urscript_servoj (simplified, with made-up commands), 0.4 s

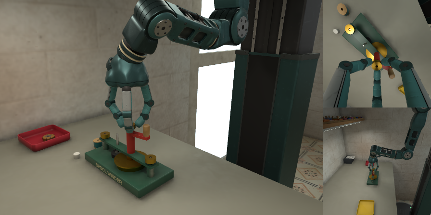R joints -12 1 101 -37 -88 -112, 408 3 132, -1 1 -100, -50 86 1, 26, tips 0 -22 152, 18 10 152, -19 11 152. Torso joints 834. Base. Camera 628 484 340, -51 -80 -31, -84 54 0
servoj([-0.2081, 0.0108, 1.7559, -0.6495, -1.5301, -1.9464])
rq_move(209)
set_thumb([0.000, -0.022, 0.152])
set_index([0.018, 0.010, 0.152])
set_middle([-0.019, 0.011, 0.152])
set_torso([0.834])
set_base([0.000, 0.000, 0.0000])

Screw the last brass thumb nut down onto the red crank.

servoj([-0.1258, -0.0891, 1.8581, -0.3976, -1.1937, -2.5046])
rq_move(219)
set_thumb([0.000, -0.019, 0.153])
set_index([0.018, 0.011, 0.152])
set_middle([-0.015, 0.009, 0.152])
set_base([0.000, 0.000, -0.0001])
